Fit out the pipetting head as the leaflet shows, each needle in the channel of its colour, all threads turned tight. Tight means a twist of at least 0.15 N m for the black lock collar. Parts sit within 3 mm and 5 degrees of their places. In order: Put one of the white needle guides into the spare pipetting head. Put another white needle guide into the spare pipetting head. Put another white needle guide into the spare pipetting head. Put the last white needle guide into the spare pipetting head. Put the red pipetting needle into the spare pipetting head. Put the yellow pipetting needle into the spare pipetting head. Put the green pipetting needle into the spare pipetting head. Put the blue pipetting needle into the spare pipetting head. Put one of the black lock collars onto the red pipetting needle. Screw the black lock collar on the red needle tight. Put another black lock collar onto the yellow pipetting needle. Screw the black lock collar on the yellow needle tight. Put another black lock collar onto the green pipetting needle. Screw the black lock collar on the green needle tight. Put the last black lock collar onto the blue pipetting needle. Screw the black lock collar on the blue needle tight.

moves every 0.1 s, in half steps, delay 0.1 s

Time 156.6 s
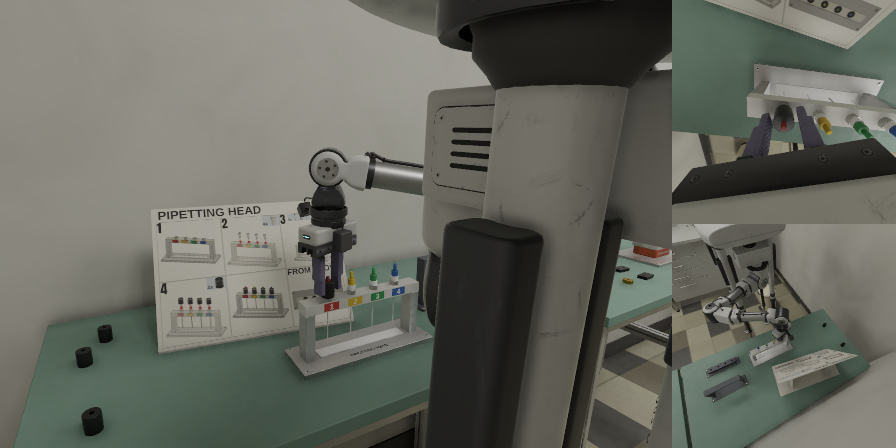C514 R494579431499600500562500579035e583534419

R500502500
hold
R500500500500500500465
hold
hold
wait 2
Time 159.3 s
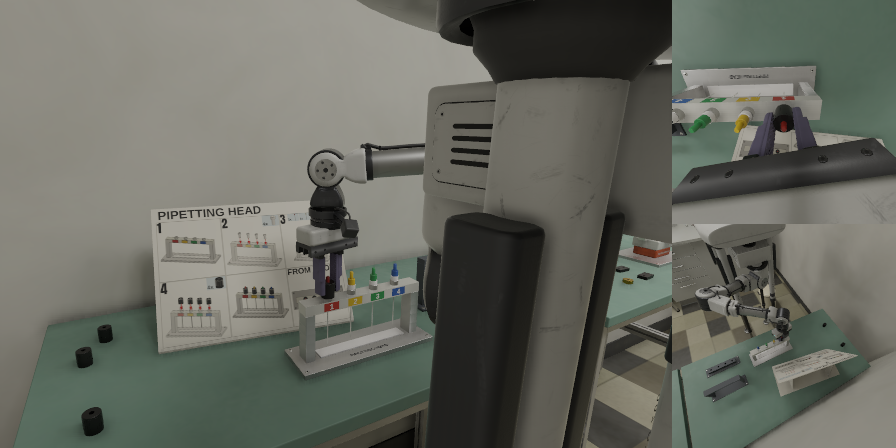C514 R494580431500600500417500445025e583514415

R500500498500608502500e504502499
R500500498498590500500
R499500496498570500500
R499500496500550502500
R500500498500526500500
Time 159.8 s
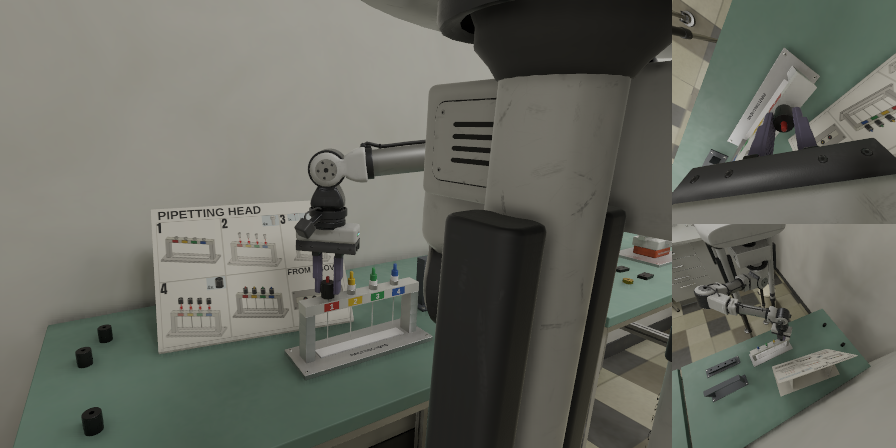C514 R495580431500600500404500528025e583511414

hold
hold
R500500498500502500510
hold
hold
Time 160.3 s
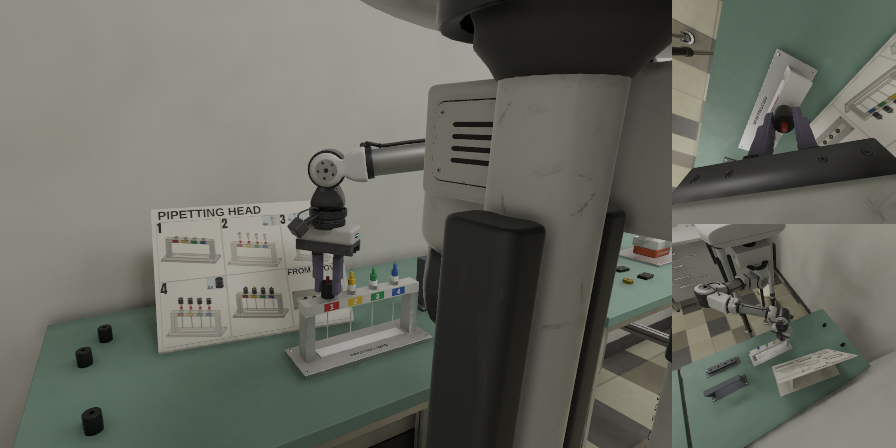C514 R495580431500600500408500539026e583510414

hold
hold
hold
R500474500
R498448498500496500500e503498497
R488420494500480502500e497508505
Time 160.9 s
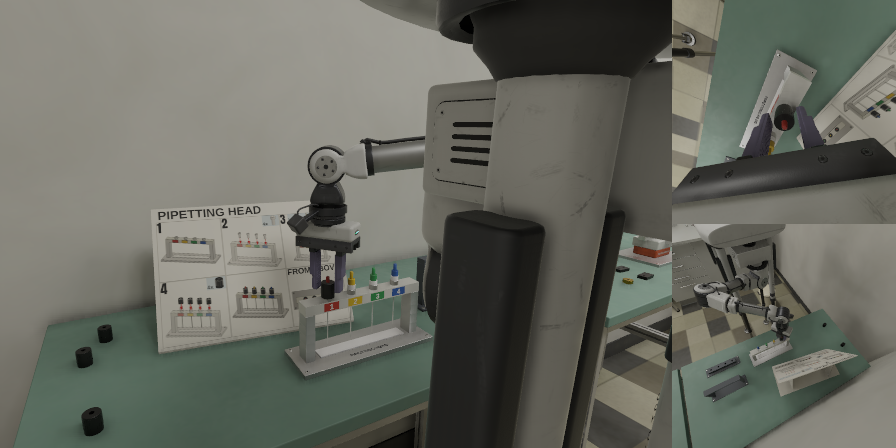C514 R494576431500600500408500539035e583509414

R476412485500460502500
R455426475503432503500
R441450466505408503507
R432476464507396503500e445518537
R432492464509394502500e442518535
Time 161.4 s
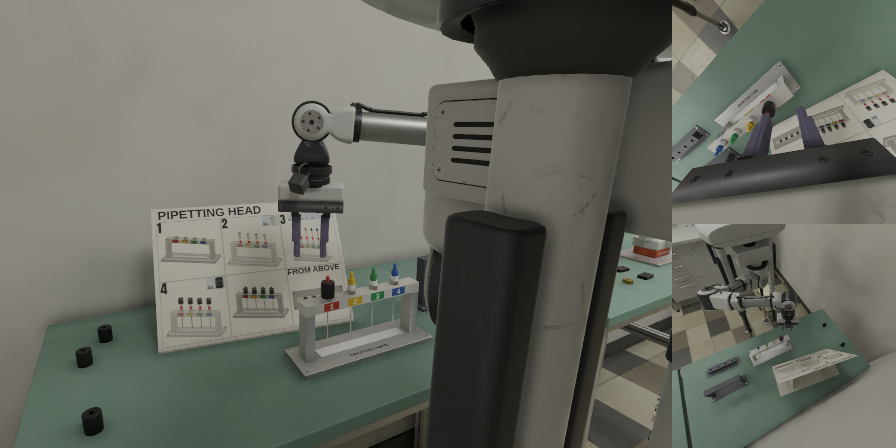C514 R485559425496600501401497486035e578511417

R432504462509394502500e438522534
R432510460509394502500e436526533
R432516462511394502500e435530531
R432518464511394502500e437532529
R434522463513394501500e436532525
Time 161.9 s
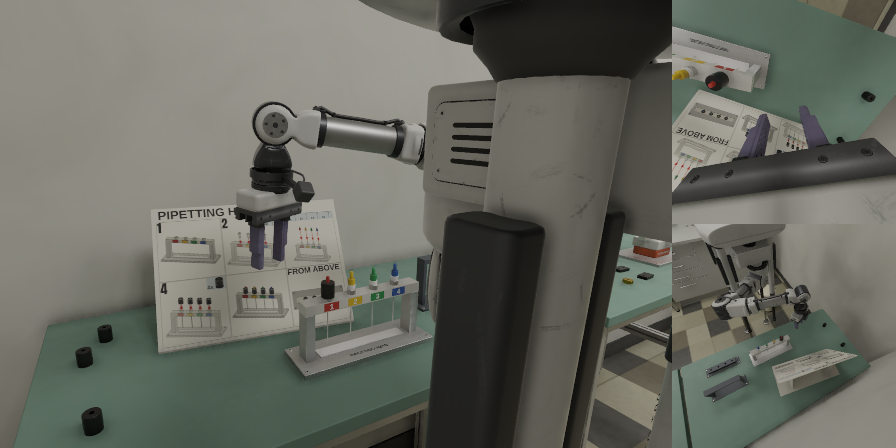C514 R467561416492600505453500412042e562517426

R432526462515394501500e433528521
R432528462515394501500e432526517
R432530462516394500500e431524513
R432532464516396500500e430524509
R432534462518396500500e432522507
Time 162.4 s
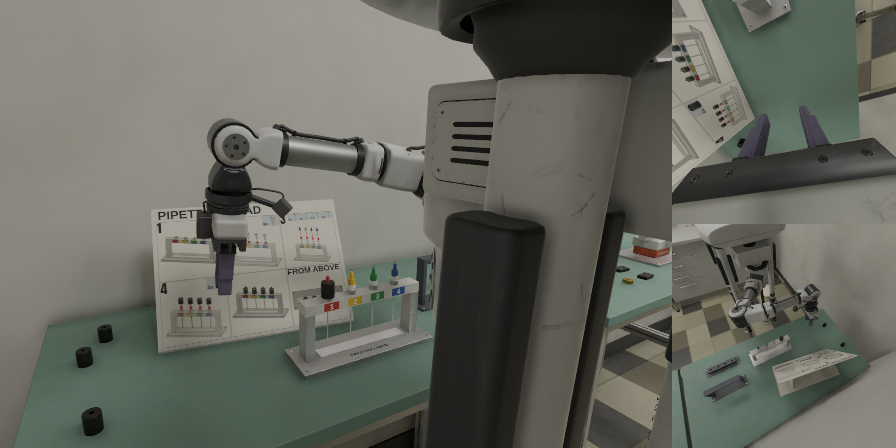C514 R450568406486599507543512411042e544524431

R432536462520396500500e431520503
R432538462522394499500e433520501
R432538462522394499500e432518497
R432540462522396499500e438514496
R432542462524396499500e432512491
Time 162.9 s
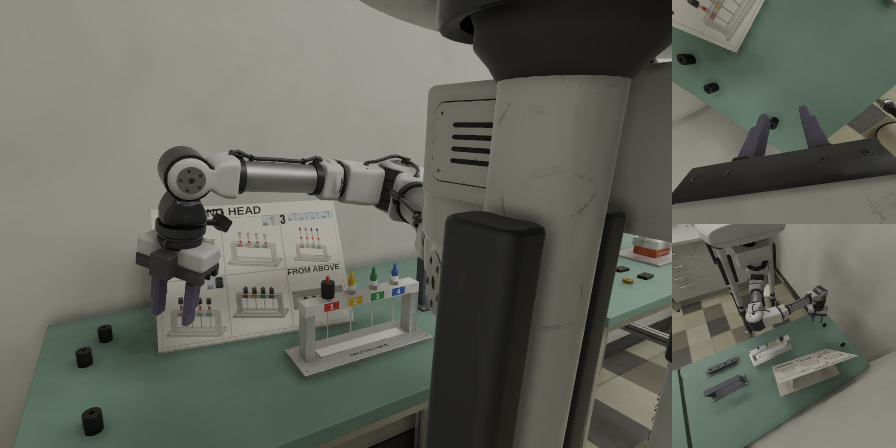C514 R433578396480598509596521484042e527529432

R432544462524396499500e434512488
R432546462526398498500e438512487
R434550463526398498500e437510483
R434554463528398498500
R437556465528404498500
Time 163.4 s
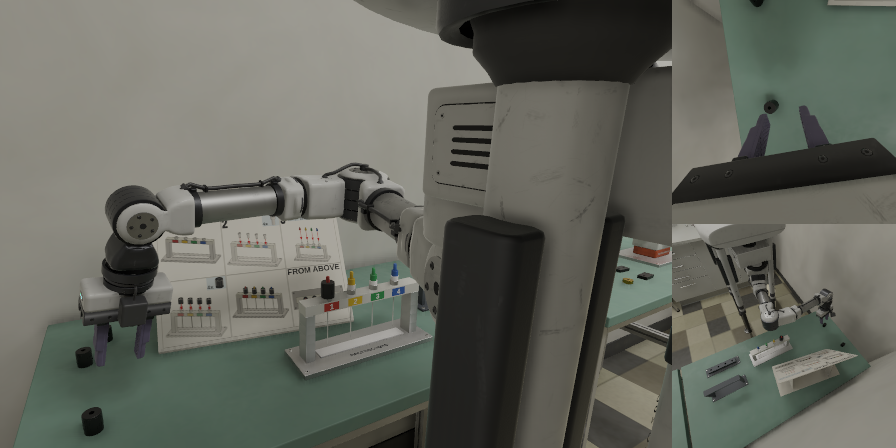C514 R415590387474596509570513570042e510532429

R451552472522426499500
R467542483515452501500
R484524491506476501500
R495510497
hold
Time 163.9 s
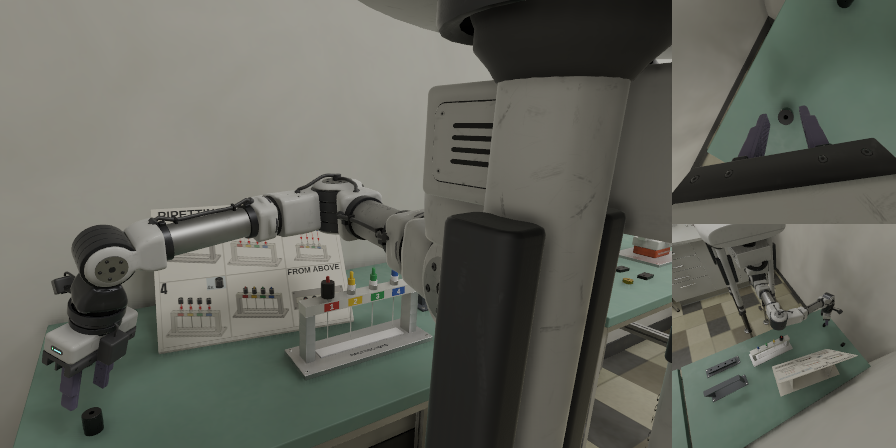C514 R406600381470595509529500596042e499536425

hold
R504522499500500500500e500502500
R507544496
R507552496
R504544499
